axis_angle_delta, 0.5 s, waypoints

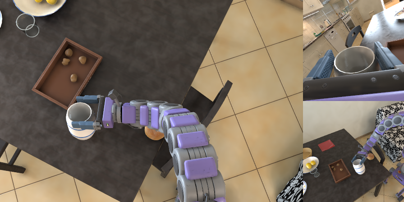R 714 -225 79, 92 39 -5, 35 -87 -34, 91. Camera 363 -84 1358, 11 -21 -97, -91 -42 -1

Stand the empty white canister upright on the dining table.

position: -3.9 2.6 -3.4; rotation: -0.76 -0.34 0.55 20.2; gripper: 8.1
